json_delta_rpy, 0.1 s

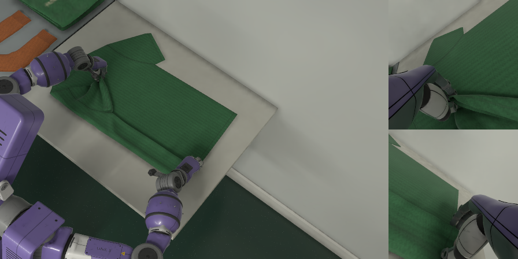R 628 -377 827, 26 -1 -97, 96 -6 26, 46, tips 15 16 125, 21 77 125, 4 77 125, -13 78 122. L 751 148 825, -13 0 -99, -99 0 13, 0, tips 14 -49 120, 22 -58 126, 5 -52 123, -12 -52 122. Base. Camera -120 -674 2507, 47 19 -86, 55 -83 11

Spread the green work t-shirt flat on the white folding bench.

{"right": {"grip": 0.49}, "left": {"position": {"x": 2.0, "y": 0.2, "z": 0.2}, "rotation": {"roll": 0.0, "pitch": -0.8, "yaw": 0.0}, "thumb": {"thumb_x": -1.0, "thumb_y": 12.6, "thumb_z": 4.6}, "index": {"index_x": 0.5, "index_y": -7.5, "index_z": 2.6}, "middle": {"middle_x": 0.0, "middle_y": -4.6, "middle_z": 1.6}, "ring": {"ring_x": 0.0, "ring_y": -3.6, "ring_z": 0.0}}}
